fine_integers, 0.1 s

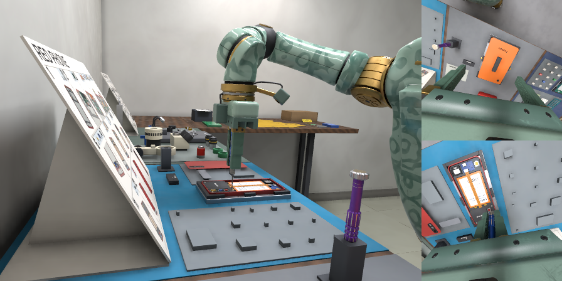R 526 -238 78, 1 0 -100, 20 98 1, 13. L 535 224 234, 0 0 -100, 0 100 0, 110. Base. Camera 807 268 221, -40 -90 -18, -91 40 5
52627,-23798,7775,3158,31170,71,1349,53512,22439,23397,14,-31398,-1,11000,0,0,0

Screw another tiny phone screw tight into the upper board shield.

52654,-23880,7909,3311,31281,5,47,53516,22433,23404,14,-31406,-2,11000,-3,-2,-2
